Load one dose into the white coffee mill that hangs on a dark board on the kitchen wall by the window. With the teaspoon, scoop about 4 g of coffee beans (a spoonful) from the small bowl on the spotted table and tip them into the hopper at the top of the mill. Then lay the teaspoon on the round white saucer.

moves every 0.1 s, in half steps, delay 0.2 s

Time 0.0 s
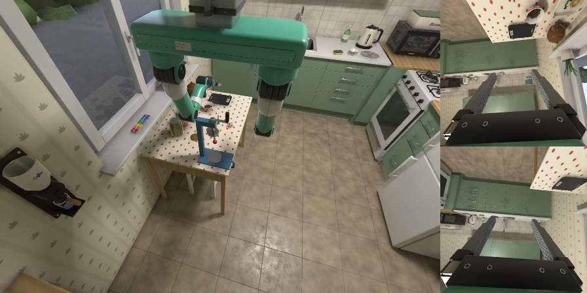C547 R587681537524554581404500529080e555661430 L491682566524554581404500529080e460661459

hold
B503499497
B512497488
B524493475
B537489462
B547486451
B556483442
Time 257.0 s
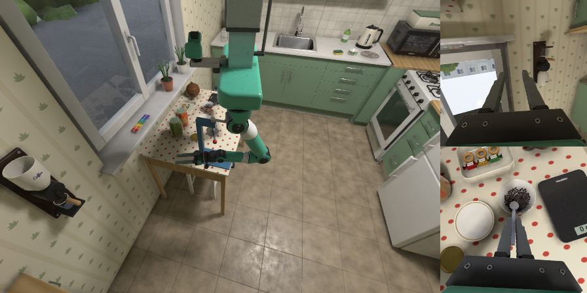C547 R488768622454585526564511576008e526721548 L438719427401510499501500400038e561713429

R484516511486508496500
R483516513506496500500
R484516515524486504500
R486514517537478506500
R490512515543476506500
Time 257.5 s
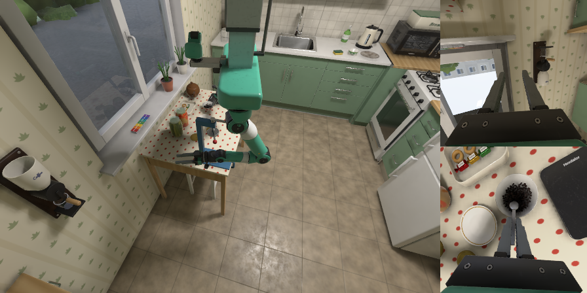C547 R485772624460591515571521567008e522718557 L438719427401510499501500400038e561713429

R495506512544476508500
R501500510541480507500
R509488504531486508500
R519480501521492507500
R529476500502500501500
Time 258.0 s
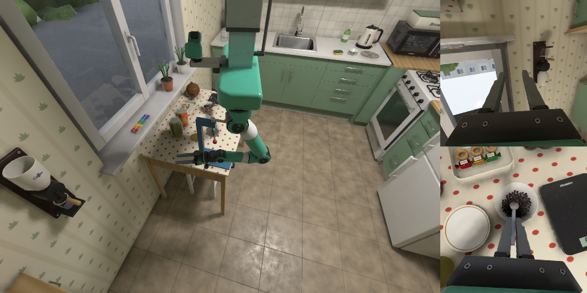C547 R483774627454584528561507579008e524721550 L438719427401510499501500400038e561713429

R535480500484506496500
R535484505469514492500
R531488506460520493500
R521496507456524492500
R509504508456526492500
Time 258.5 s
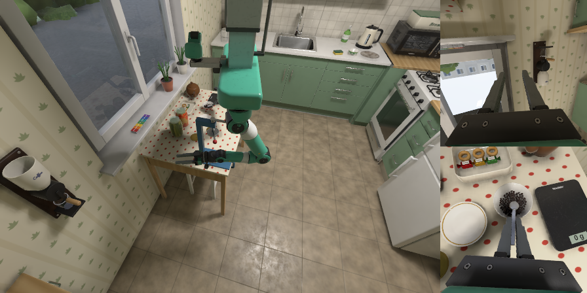C547 R487771627452581533559502581008e526721548 L438719427401510499501500400038e561713429

R496510509460522493500
R486514510471516494500
R482514509493504498500
R479516508513492502500
R479516506531482506500
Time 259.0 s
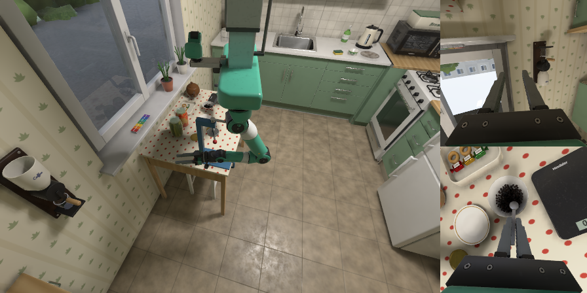C547 R489771629459590516570519569008e524716561 L438719427401510499501500400038e561713429

R480514504540478507500
R482510501543476506500
R484504496543478506500
R493494491538482508500
R502486487529488508500
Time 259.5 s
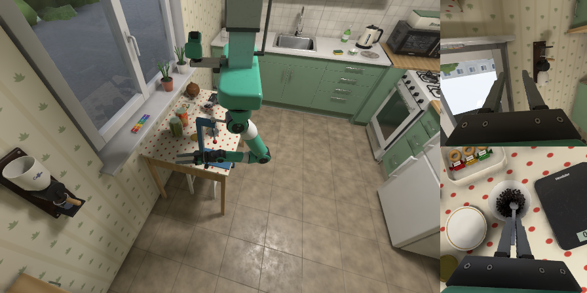C547 R485774630456586524564511576008e524718556 L438719427401510499501500400038e561713429

R512480484514494506500
R518478482500500500500
R522480481484506496500
R522482481471512494500
R517490487462518492500
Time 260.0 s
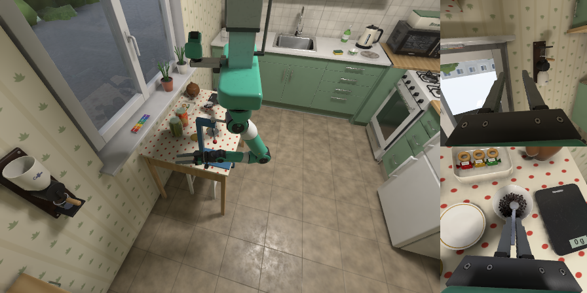C547 R486772628450579535558500582008e526721547 L438719427401510499501500400038e561713429

R510496493456522492500
R500506500456526492500
R493510506458526491500
R488514508469520494500
R486514508
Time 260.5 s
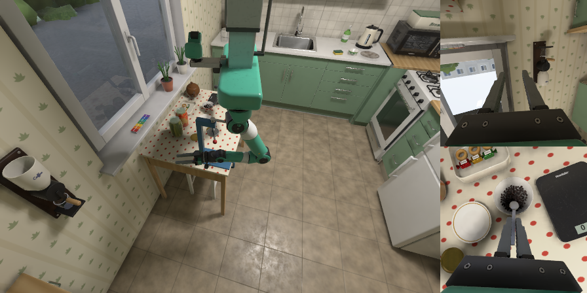C547 R489770625457588521566514574008e525719553 L438719427401510499501500400038e561713429

R484514509498500501500
R484514509513492502500
R484512511524484504500
R486512508531482506500
R486510508533480505500
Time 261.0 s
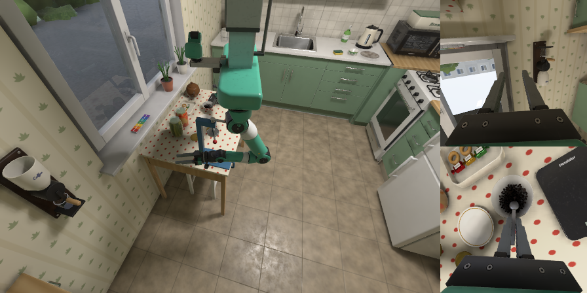C547 R486772627460591514572521567008e522717560 L438719427401510499501500400038e561713429

R488508508533482507500
R493506504534484511500
R498506501536486517500
R507510494538490522500
R514514490540492530500
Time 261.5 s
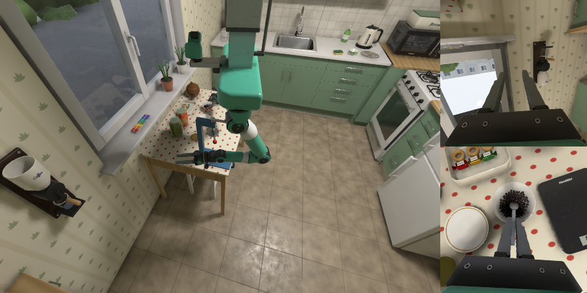C547 R484774628455586525563510577008e524719553 L438719427401510499501500400038e561713429

R517516487539494535500
R519518486536498538500
R518518491528500533500
R515514494523502529500
R510510497
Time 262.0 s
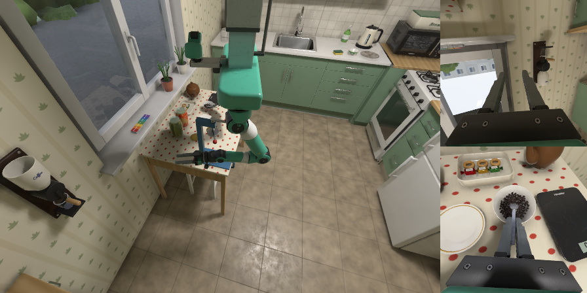C547 R485776627440569541557501582008e528723542 L438719427401510499501500400038e561713429

hold
R502502499503500503500
hold
hold
hold
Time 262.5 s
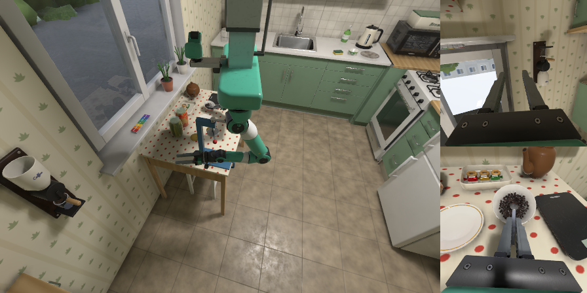C547 R487778626431553549557500582008e529723540 L438719427401510499501500400038e561713429

hold
hold
R500500500503500503500
R500500500504498505500
R502500499507498510500
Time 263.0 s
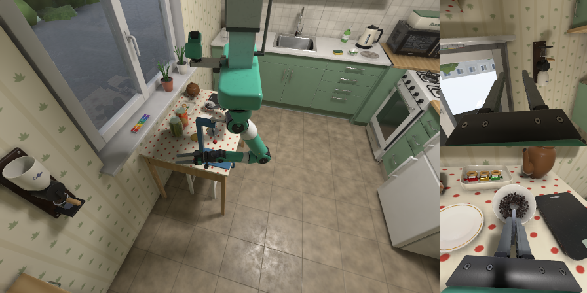C547 R487778626431553549557500582008e529723540 L438719427401510499501500400038e561713429

R502500499508498512500
R501500498511500516500
R501500498511500516500
R500498500510500514500
R500498500508500512500
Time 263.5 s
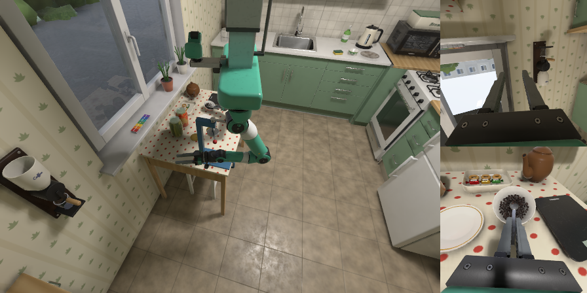C547 R487778626427547550556500583008e529723541 L438719427401510499501500400038e561713429

R501496502507500510500
R501496502507500509500
R499496502504500507500
R497494503
R493492504
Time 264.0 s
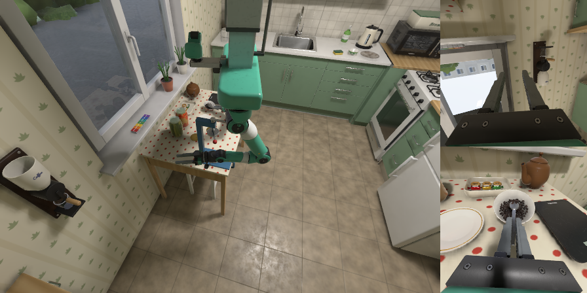C547 R487778626424538553557500582008e530723542 L438719427401510499501500400038e561713429

R491490505500500500500
R491490505499500498500
R491488505
R491484505
R491480505
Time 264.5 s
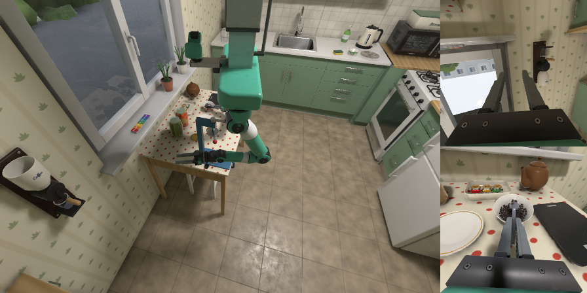C547 R486776627423536553557500582008e530722543 L438719427401510499501500400038e561713429

R493480504
R493480504501500502500
hold
hold
hold
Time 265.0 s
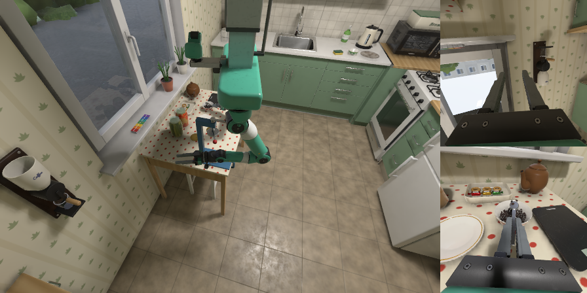C547 R485773628423537553557500582008e529723541 L438719427401510499501500400038e561713429

hold
hold
R501498498494500495500
R503498495488502489500
R504494491477502479500
